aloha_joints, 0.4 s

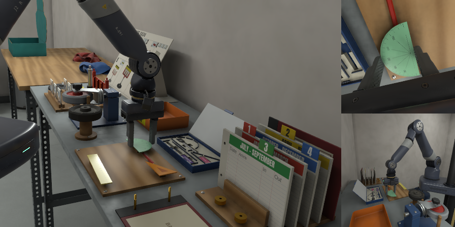R joints -45 50 89 0 41 90, 379 324 24, -1 0 -100, -71 -71 1, 55. Torso joints 520. Base. Camera 720 -579 426, -26 91 -31, 95 29 5
[-0.790, 0.875, 1.562, 0.006, 0.711, 1.569, 0.50, 0.520, 0.000, 0.000, 0.000]

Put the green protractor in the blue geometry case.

[-0.791, 0.859, 1.550, 0.006, 0.738, 1.570, 0.48, 0.520, 0.000, 0.000, 0.000]
